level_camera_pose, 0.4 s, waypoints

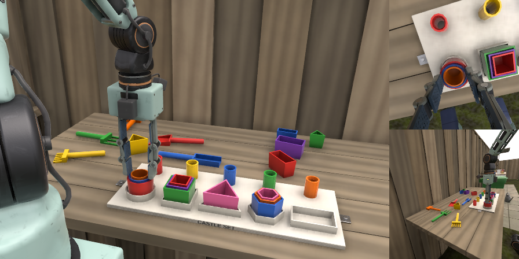R -115 362 649, -1 100 0, 97 1 -26, 45. Base. Camera 1202, 0 39 92, 100 -1 0
R471590412499600500597501474045 B500500500

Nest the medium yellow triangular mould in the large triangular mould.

R471585415499600500597501474067
